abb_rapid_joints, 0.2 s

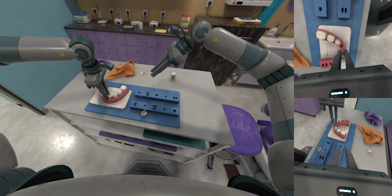R joints 85 37 -70 107 -75 68 -21, 579 -12 186, 0 66 -75, 100 0 0, 22. L joints 107 53 -104 126 -83 83 -16, 492 252 88, 2 -1 -100, -100 -4 -2, 14. Torso joints 651. Base. Camera 132 4 511, 63 3 -77, 5 -100 0
T_ROB_R: MoveAbsJ [84.7,36.9,-70.2,107.0,-75.0,68.2,-21.1], vmax, fine, tool0;
T_ROB_R: g_MoveTo 22.3;
T_ROB_L: MoveAbsJ [107.1,52.6,-104.4,125.8,-83.1,82.6,-15.9], vmax, fine, tool0;
T_ROB_L: g_MoveTo 14.4;
Set_torso [650.8];
Set_base [0.0,0.0,0.0];

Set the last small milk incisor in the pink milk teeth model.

T_ROB_L: MoveAbsJ [106.1,52.6,-106.0,126.1,-85.1,80.9,-15.6], vmax, fine, tool0;
T_ROB_L: g_MoveTo 0.3;
